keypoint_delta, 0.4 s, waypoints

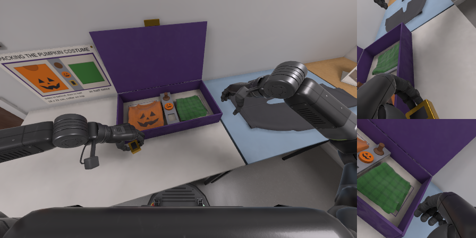R 222 386 352, 0 100 0, -34 0 94, 68, tips 15 6 124, 21 88 125, 4 88 126, -13 89 122, -28 91 109. L -186 469 202, 0 100 0, -85 0 -53, 34, tips 15 -22 124, 23 -71 125, 6 -71 125, -10 -43 56, -22 -42 51. Base. Head 0 52. Camera 1376, 0 81 59, 100 0 0

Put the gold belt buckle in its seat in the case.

R500500501499500503502501495t500500501i500500500r500499500l500500500 L541479533513501510490500491t501492499i499504500m500503499r500500500l501500500 B500500500 E501500
